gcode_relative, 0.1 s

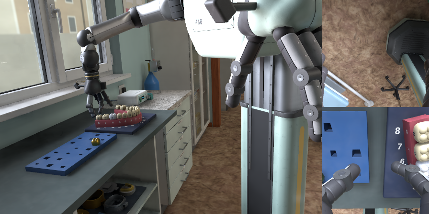R 379 -510 109, 0 -1 -100, -66 -75 1, 40, tips 0 -29 145, 23 99 132, 0 28 147, -23 98 133. L 353 433 312, 0 0 -100, 0 -100 0, 126, tips 0 76 145, 23 -74 147, 0 -74 147, -23 -74 147. Base. Camera 613 668 403, -41 -88 -24, -90 43 -7

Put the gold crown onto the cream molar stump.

T1 G91 G1 X15.8 Y21.3 Z-0.5 A0.2 B-0.1 C1.9 S40.1
T2 G91 G1 X0.1 Y0.3 Z-0.2
